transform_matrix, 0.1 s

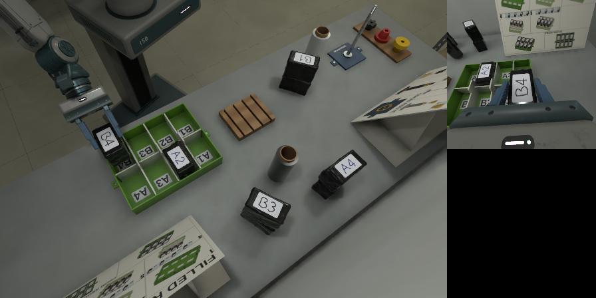R 369 -379 140, 79 -26 -56, -31 -95 0, 53. Camera 792 -460 741, -26 37 -89, 78 62 3
matrix: 0.530 -0.309 0.790 0.369 -0.175 -0.951 -0.255 -0.379 0.830 -0.003 -0.558 0.140; gripper: 0.053

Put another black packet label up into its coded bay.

matrix: 0.523 -0.309 0.794 0.367 -0.172 -0.951 -0.257 -0.380 0.835 -0.003 -0.551 0.119; gripper: 0.041
